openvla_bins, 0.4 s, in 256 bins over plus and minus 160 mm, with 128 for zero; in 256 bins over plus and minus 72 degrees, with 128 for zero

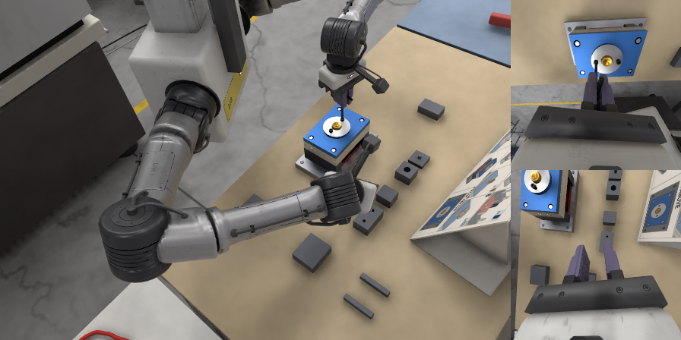R 206 37 923, 41 -5 91, 88 29 -38, 26. L 203 -169 1064, 15 59 80, -81 53 -24, 4. Base. Camera 967, -15 -59 -80

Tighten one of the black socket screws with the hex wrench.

128 128 128 128 128 128 71 127 125 124 127 123 120 0 128 128 128
